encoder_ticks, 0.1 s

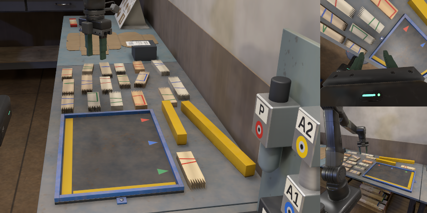R joints -15 23 95 -1 63 -26, 481 44 212, 0 -1 -100, 66 -76 1, 54. Torso joints 500. Base. Camera 444 -1309 619, 17 90 -41, 98 -18 2
1876,2309,3125,2041,2761,1757,54,500,0,0,2048

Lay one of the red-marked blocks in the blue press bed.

1801,2358,3089,2046,2744,1750,54,500,0,0,2048
